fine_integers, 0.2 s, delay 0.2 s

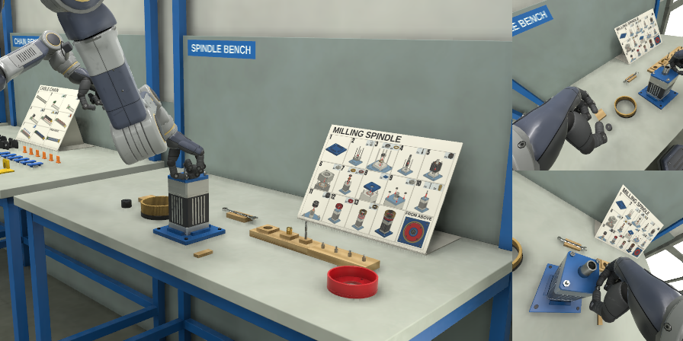R 479 -32 1009, 0 0 -100, 94 -35 0, 1, tips 17 35 107, 18 58 108, 6 43 74, -10 40 66, -21 39 60. L 463 352 1152, -8 -33 -94, -97 25 -1, 8, tips 18 -30 106, 18 -64 108, 6 -43 74, -10 -40 66, -21 -39 59. Base. Camera -478 -1222 1382, 70 68 -22, 70 -71 1
47900,-3249,100885,-25770,-17911,27,59,1736,3519,10692,1820,5832,10834,639,4323,7399,-965,4002,6599,-2142,3901,5961,46254,35191,115232,17432,-22629,3116,847,1757,-3033,10641,1782,-6410,10820,596,-4348,7403,-987,-3990,6604,-2112,-3905,5934,0,0,0

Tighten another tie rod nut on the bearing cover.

48097,-3247,100965,-20705,-23647,-3,0,1840,4387,10142,2031,4750,10193,639,4333,7129,-965,4001,6317,-2049,3912,5678,46278,35173,115220,17436,-22628,3113,861,1765,-3059,10676,1727,-6421,10813,582,-4395,7395,-1020,-4026,6536,-2117,-3882,5940,-4,-10,0
